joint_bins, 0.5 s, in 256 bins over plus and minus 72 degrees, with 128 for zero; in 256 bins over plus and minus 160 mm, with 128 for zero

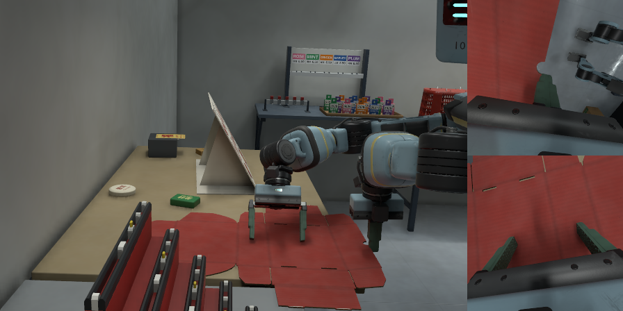R joints 111 18 -83 63 107 -64 -53, 637 -13 18, 0 59 -81, 100 0 0, 109. L joints 129 17 -104 109 95 -76 1, 414 20 17, -5 0 -100, -100 0 5, 0. Torso joints 313. Base. Camera 744 1088 484, 0 -97 -24, -100 -1 4

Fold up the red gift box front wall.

128 128 128 128 128 128 128 255 137 128 126 137 118 130 139 0 127 128 128 128
